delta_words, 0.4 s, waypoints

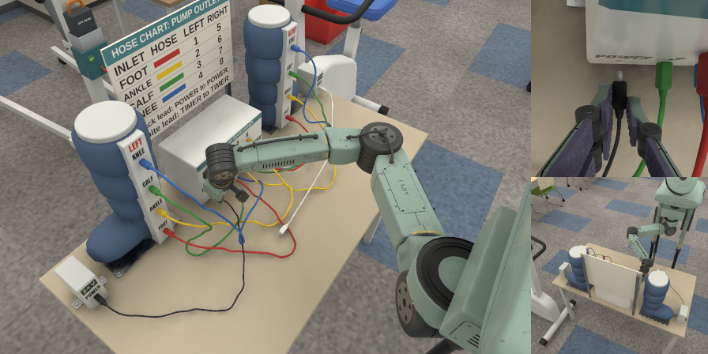R -119 854 666, -12 94 33, 57 -21 79, 13. Base. Camera 913, 1 76 65, 100 -2 0

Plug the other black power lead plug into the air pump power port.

R left 14 away 10 close 7
